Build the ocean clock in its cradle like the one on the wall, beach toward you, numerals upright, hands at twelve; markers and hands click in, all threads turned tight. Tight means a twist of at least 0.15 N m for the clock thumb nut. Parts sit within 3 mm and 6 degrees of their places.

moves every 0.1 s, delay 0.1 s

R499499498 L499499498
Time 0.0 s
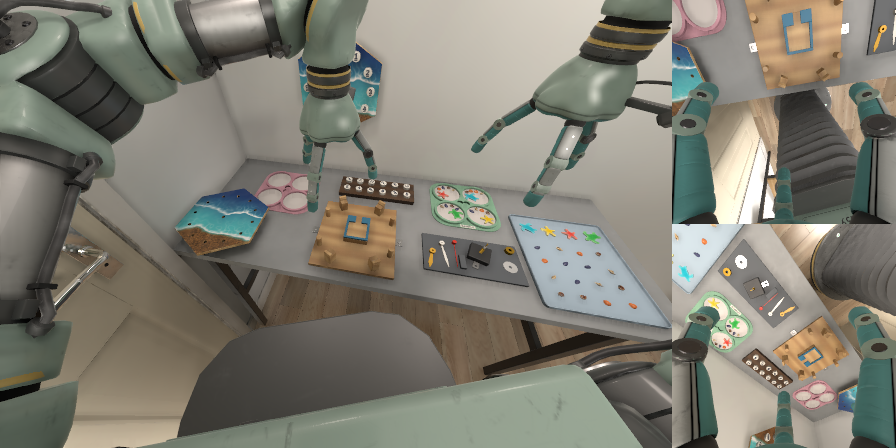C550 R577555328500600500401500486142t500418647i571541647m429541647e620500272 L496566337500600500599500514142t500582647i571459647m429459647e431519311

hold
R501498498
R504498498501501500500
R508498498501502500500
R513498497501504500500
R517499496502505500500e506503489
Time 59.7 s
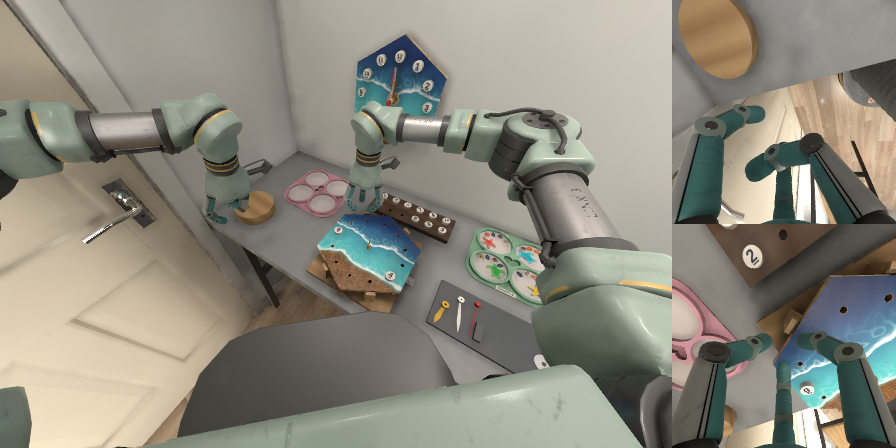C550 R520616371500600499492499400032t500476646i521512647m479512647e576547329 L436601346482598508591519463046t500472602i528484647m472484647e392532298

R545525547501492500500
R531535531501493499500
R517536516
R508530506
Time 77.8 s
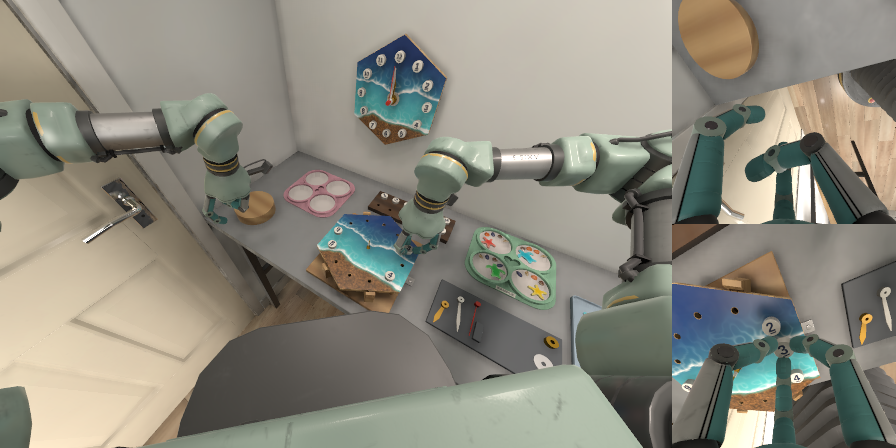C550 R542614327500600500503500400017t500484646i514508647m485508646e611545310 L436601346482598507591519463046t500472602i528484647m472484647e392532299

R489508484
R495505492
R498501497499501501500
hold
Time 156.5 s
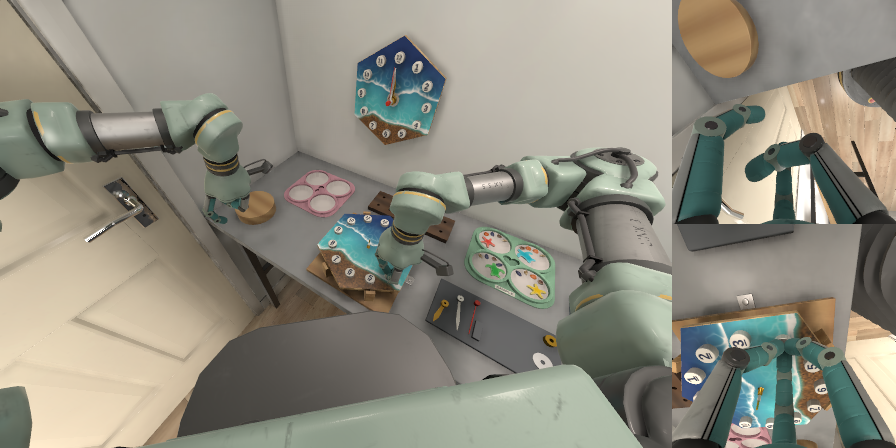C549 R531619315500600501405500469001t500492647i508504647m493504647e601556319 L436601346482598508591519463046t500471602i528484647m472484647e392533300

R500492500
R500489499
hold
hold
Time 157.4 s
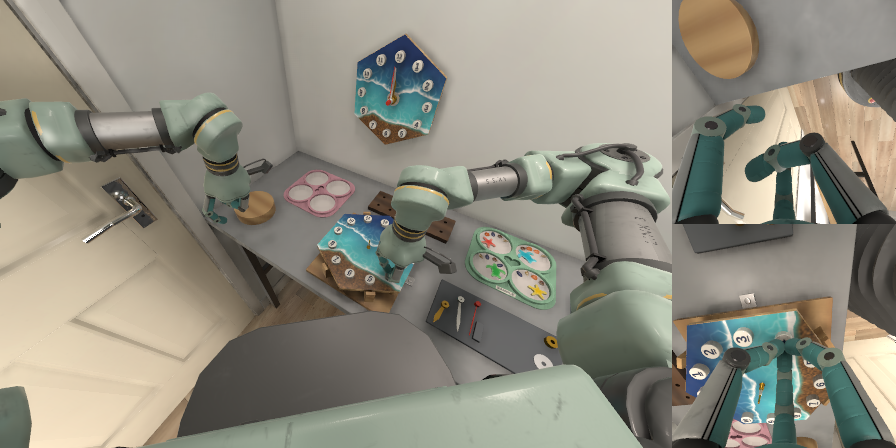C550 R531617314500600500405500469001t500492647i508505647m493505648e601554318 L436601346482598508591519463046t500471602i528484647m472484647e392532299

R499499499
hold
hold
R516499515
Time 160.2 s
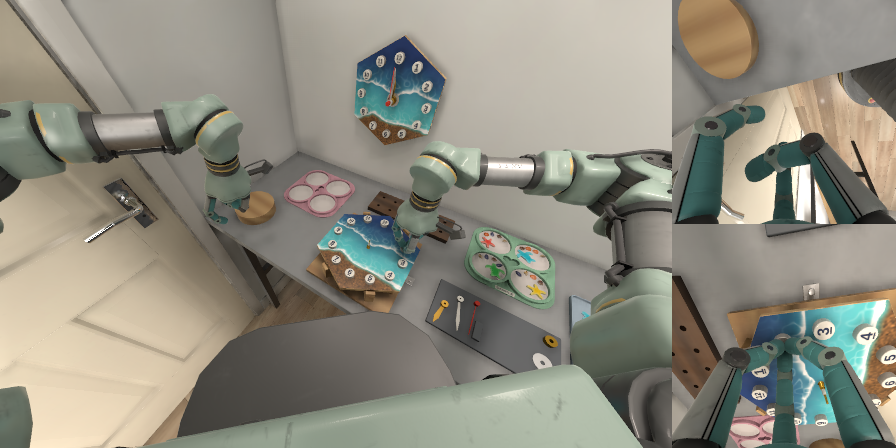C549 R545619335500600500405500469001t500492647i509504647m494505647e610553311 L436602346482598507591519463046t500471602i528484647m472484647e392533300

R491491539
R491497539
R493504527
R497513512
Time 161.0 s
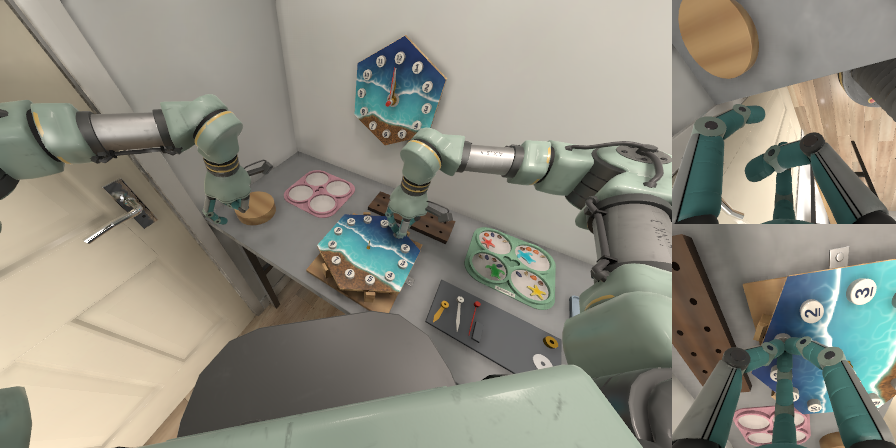C549 R542620347500600501405500469001t500492647i509504647m494505647e605553316 L437602346482598508591519463046t500471602i528484647m472484647e392533300

R501502499
R501496499
R498490502
R486489516
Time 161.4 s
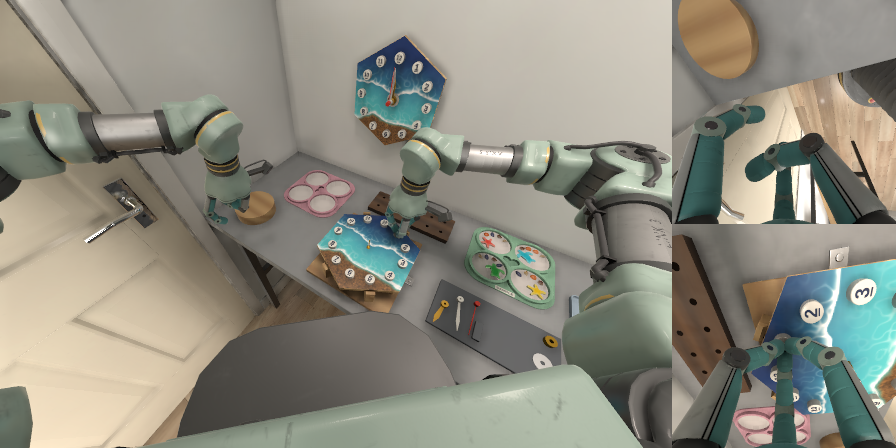C549 R542619347500600500405500469001t500492647i509504647m494505647e605553316 L436602346482598507591519463046t500472602i528484647m472484647e392533299

R472491529t500500499
R471497529
R479504520
R490513509
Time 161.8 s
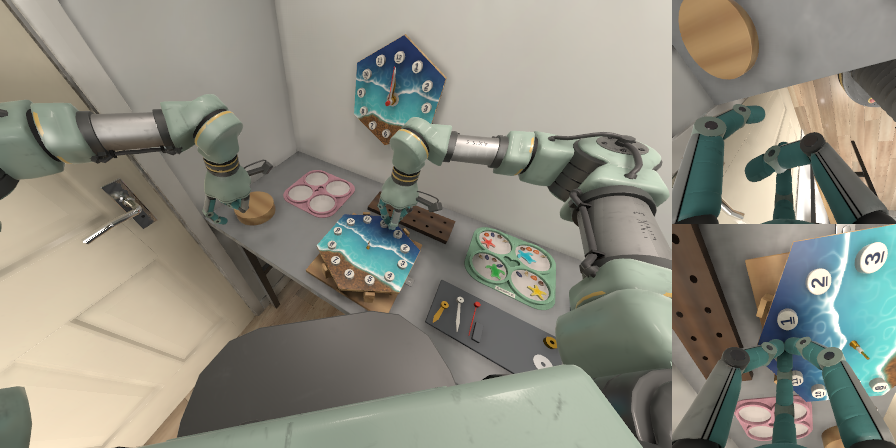C550 R536617354500600500405500469002t500492647i509504648m493505647e597552320 L436602346482598508591519463046t500472602i528484647m472484647e391533299

R497520502
R500517499t500501501
R502515499t500501500
R502508499
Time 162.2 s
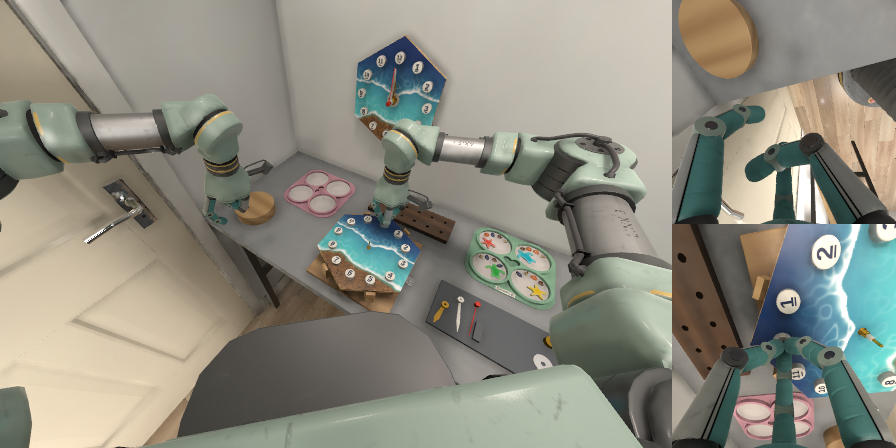C549 R534620357500600501405500469001t500491647i509503647m494504647e595554322 L437602346482598508591519463046t500471602i528484647m472484647e392533299

R502502499
R502496499
R498490500
R479489506
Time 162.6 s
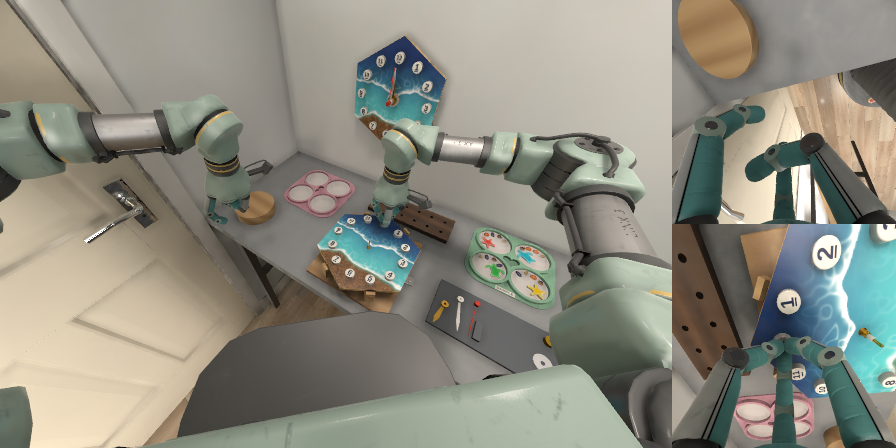C549 R534619357500600500405500469001t500492647i509504647m494504647e595553322 L436602346482598507591519463046t500472602i528484647m472484647e392533299

R460491511
R459497511
R471504507
R487513503
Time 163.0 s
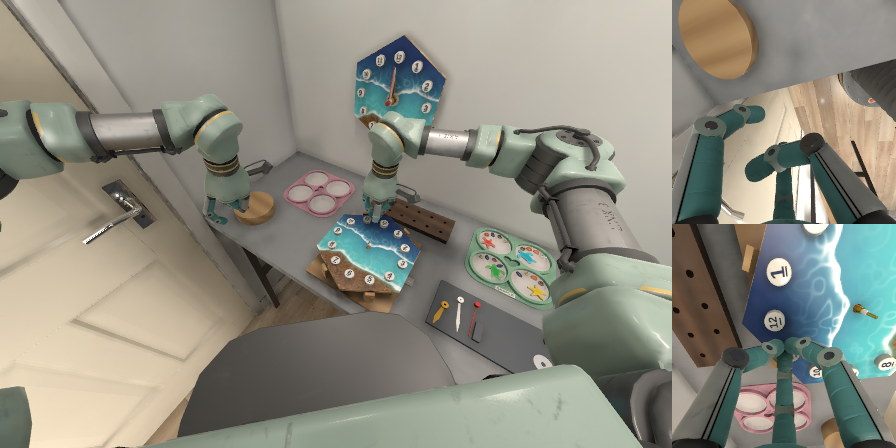C550 R525617359500600500405500469002t500492647i509504648m493505647e586552325 L436602346482598508591519463046t500471602i528484647m472484647e391532299

R496520501
R500517499
hold
R502508499
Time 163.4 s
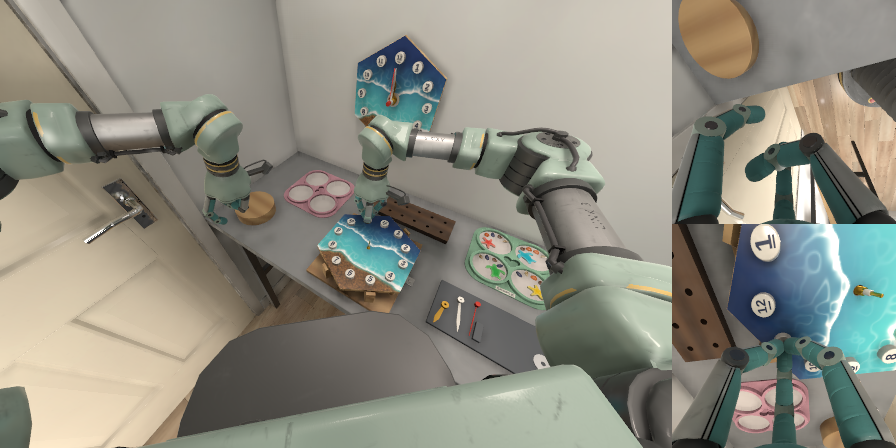C549 R522620361500600501405500469001t500492647i509503647m494504647e583554327 L437602346482598508591519463046t500472602i528484647m472484647e392533299

R502502499
R502496499
R498490498
R479489494e483491507
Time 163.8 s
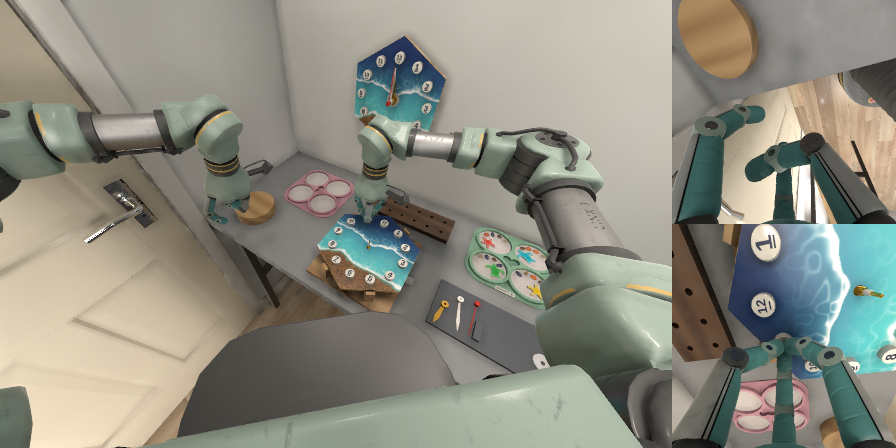C549 R522619361500600500405500469001t500491647i509503647m494504647e583554327 L436602346482598507591519463046t500471602i528484647m472484647e392533299

R459491489
R458497489
R470504492
R487513496
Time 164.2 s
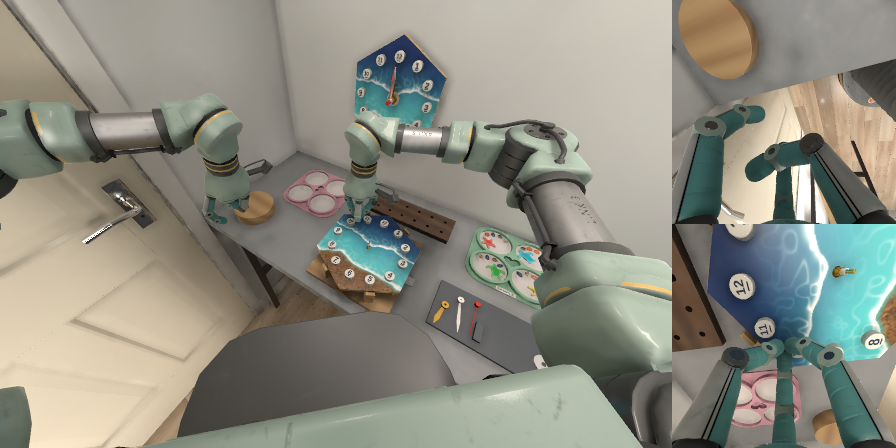C550 R513617359500600500405500469001t500491647i509504648m493505647e576551329 L436601345482598508591519463046t500472602i528484647m472484647e391532298

R496520498
R501517498
hold
R502509499
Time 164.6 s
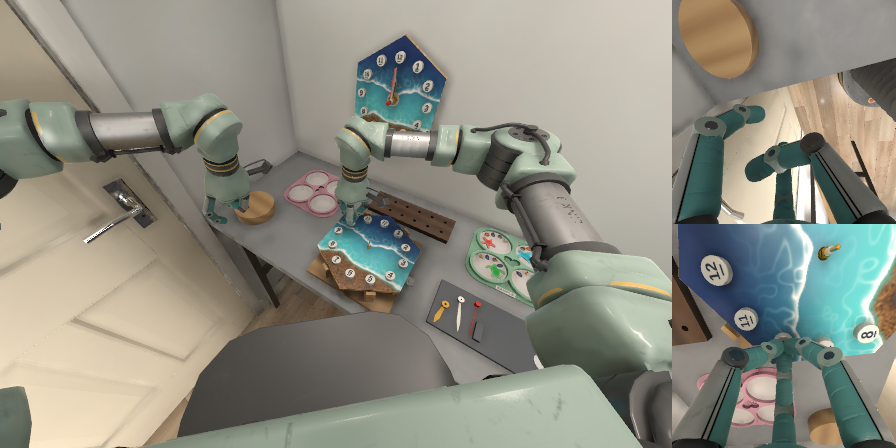C549 R509619359500600501405500469001t500491647i508503647m494504647e574553330 L436601346482598508591519463046t500471602i528484647m472484647e392532299

R501502499
R501496499
R502489498
R502482498
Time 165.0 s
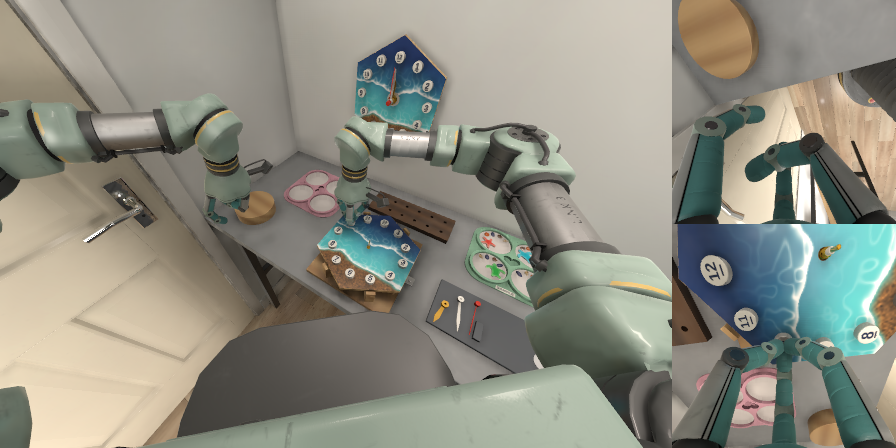C549 R509619359500600500405500469001t500492647i508503647m494504647e574553330 L436602346482598507591519463046t500471602i528484647m472484647e392533299

R501476498
R500476498
R500481498
R500488499
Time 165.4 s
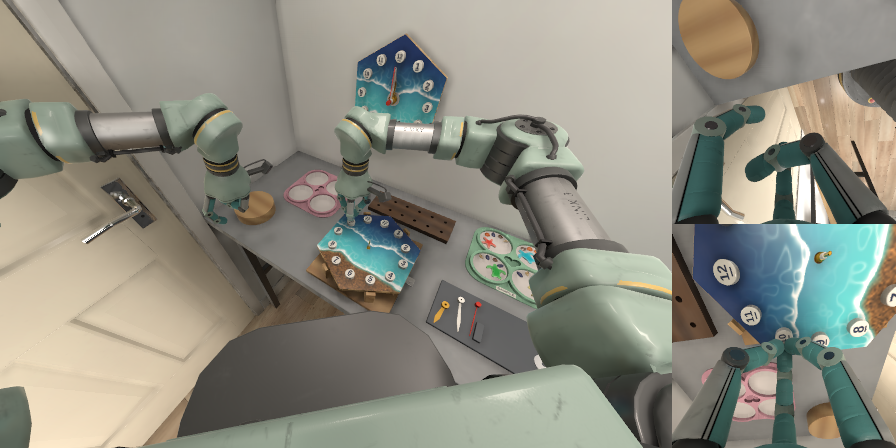C550 R509614358500600500405500469002t500491647i509504648m493505647e574549329 L437601345482598508591519463046t500472602i528484647m472484647e392532298

R501494499
hold
hold
hold
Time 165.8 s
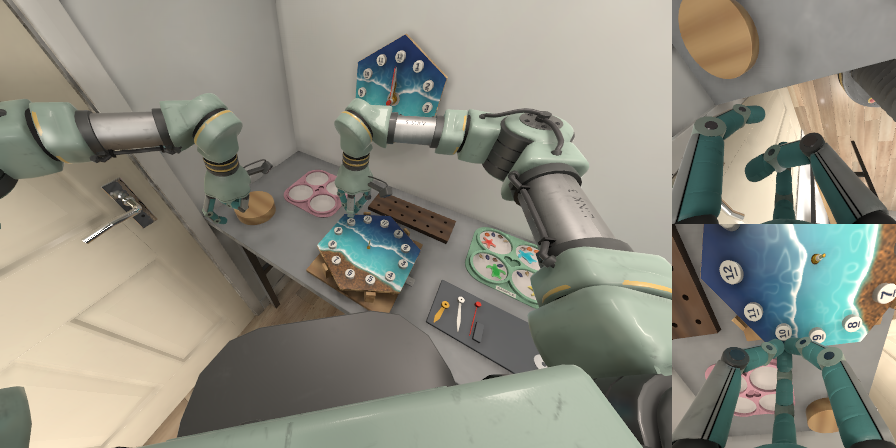C550 R510611358500600500405500469002t500491647i509504648m493505647e574548329 L436601346482598508591519463046t500471602i528484647m472484647e392532298

hold
hold
hold
Rt500490503i509505503m491505503
Rt500466508i529517507m470517507
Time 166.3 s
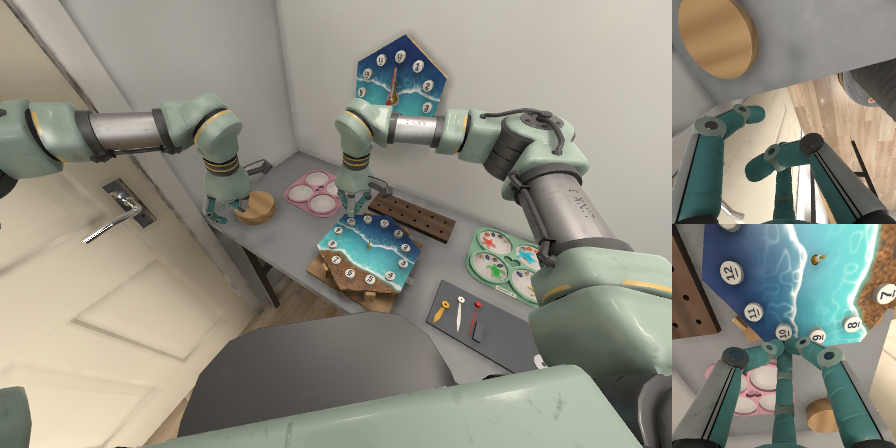C550 R510611358500600500405500469002t500491647i509504648m493505647e574548329 L437601345482598508591519463046t500471602i528484647m472484647e392532298

Rt500446504i549529503m449529503
Rt500439496i552531496m446531496
Rt500456492i538523492m461522492
hold
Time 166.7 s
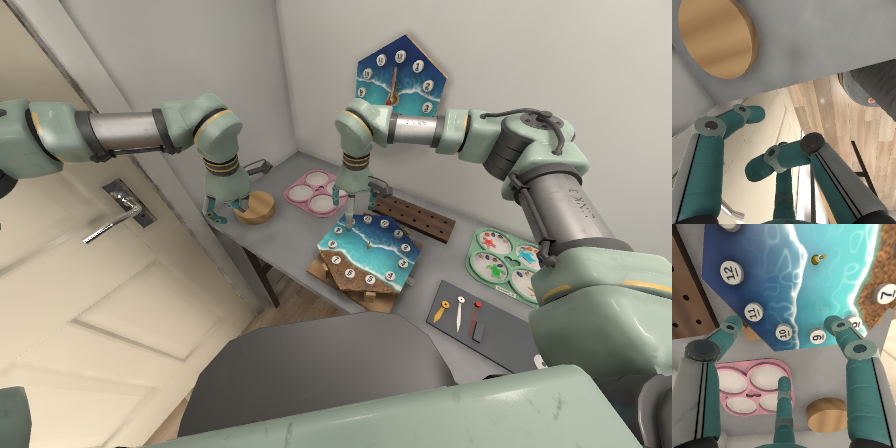C550 R510611358500600500405500469118t500431651i558533652m443534652e574548329 L437601345482598508591519463046t500472602i528484647m472484647e392532298

hold
Ri503502499
Rt500501500
Rm499500500
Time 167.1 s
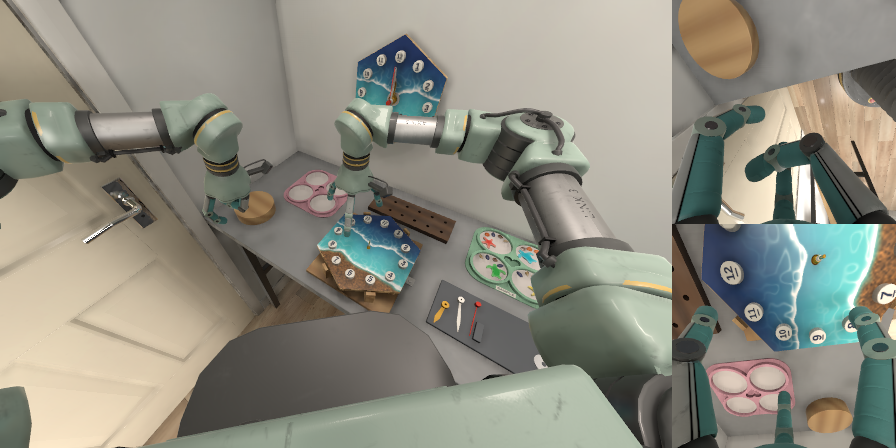C550 R510611358500600500405500469142t500417646i571541647m430541646e574548329 L437601345482598508591519463046t500471602i528484647m472484647e392532298

Rt500506500i496498500m504497500
R506498497500501500500t500513500i489494500m511493500
R514498493500502500500t500512500
R529498488500504500500t500510500i491495500m510494500
R542497483500506500500t500506500i491494500m510494500
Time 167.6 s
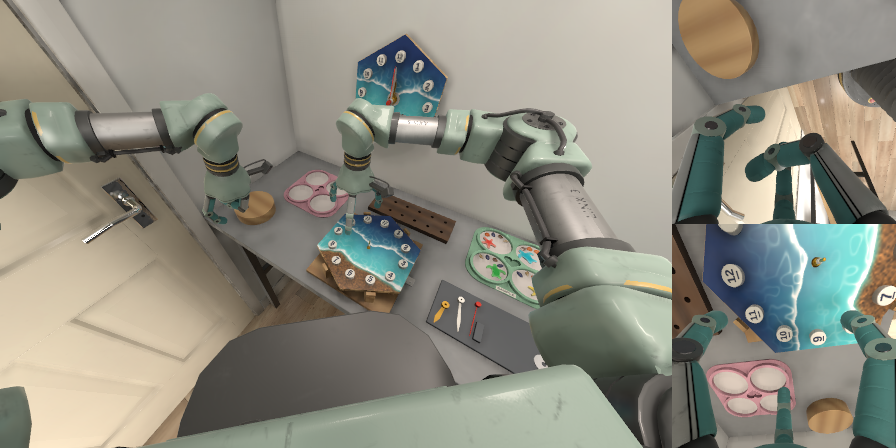C550 R511611357500600500405500470126t500429647i562536647m439535647e576548329 L437601345482598508591519463046t500472602i528484647m472484647e392532298

R557497478500509500500t500505500i490494500m511494500
R568496474500511500500t500505500i491494500m510494500
R575496471500512500500t500506500i490495500m510494500
R578496469500512500500t500507500i490495500m511494500
